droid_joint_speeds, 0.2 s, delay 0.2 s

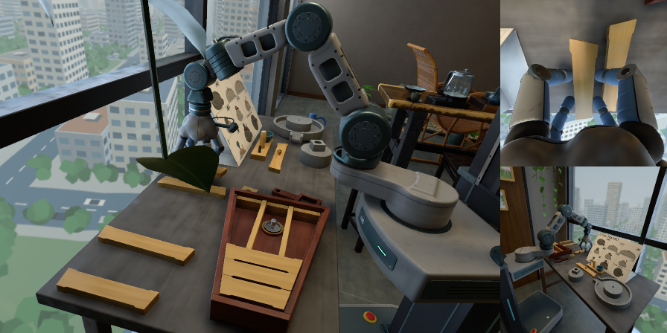R joints 38 -18 32 94 0 54 -48, 587 -248 49, 0 0 -100, 89 47 0, 57, tips 0 -38 157, 38 0 157, 0 38 157, -38 0 157. Torso joints 515. Base. Camera 540 571 482, -11 -88 -46, -99 8 10

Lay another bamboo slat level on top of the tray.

[-0.18, -0.26, -0.74, 0.80, 0.04, -0.05, 0.34, 0.74, 0.000, 0.000, 0.000, 0.000, 0.000, 0.000, 0.000, 0.000, 0.000, 0.000, 0.000, 0.000, 0.000, 0.000, 0.000, 0.00]
